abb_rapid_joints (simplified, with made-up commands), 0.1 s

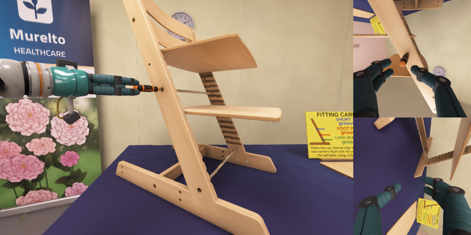R joints 1 91 -14 119 35 -17 51, 485 -388 221, 83 25 -49, 47 15 87, 46, tips 0 -32 145, 12 31 147, -12 32 146. L joints 106 82 -117 120 129 37 -123, 573 188 395, 85 -53 0, 53 84 7, 38, tips 0 6 143, 12 -51 147, -12 -48 147. Torso joints 484. Base. Head 5 7. Camera 200 9 363, 99 9 -13, 9 -100 0
T_ROB_R: MoveAbsJ [0.9,91.3,-14.0,118.9,34.7,-16.6,51.2], v10, fine, tool0;
T_ROB_R: g_MoveTo 46.2;
T_ROB_R: Set_thumb [0.0,-31.9,145.4];
T_ROB_R: Set_index [11.5,31.3,146.7];
T_ROB_R: Set_middle [-11.5,31.6,146.3];
T_ROB_L: MoveAbsJ [105.9,82.4,-116.9,119.9,129.1,37.4,-123.1], v10, fine, tool0;
T_ROB_L: g_MoveTo 38.0;
T_ROB_L: Set_thumb [0.0,5.8,143.5];
T_ROB_L: Set_index [11.5,-51.1,146.7];
T_ROB_L: Set_middle [-11.5,-47.7,146.7];
Set_torso [484.5];
Set_base [0.0,0.0,0.0];
Set_head [5.4,7.3];

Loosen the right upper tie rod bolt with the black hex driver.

T_ROB_R: g_MoveTo 46.3;
T_ROB_R: Set_thumb [0.0,-31.6,145.5];
T_ROB_R: Set_index [11.5,31.1,146.7];
T_ROB_R: Set_middle [-11.5,31.3,146.2];
T_ROB_L: MoveAbsJ [106.0,82.4,-117.1,119.9,128.9,37.2,-123.7], v10, fine, tool0;
T_ROB_L: g_MoveTo 37.8;
T_ROB_L: Set_index [11.5,-50.7,146.7];
T_ROB_L: Set_middle [-11.5,-48.0,146.1];
Set_base [0.1,0.0,0.0];
Set_head [5.3,7.3];
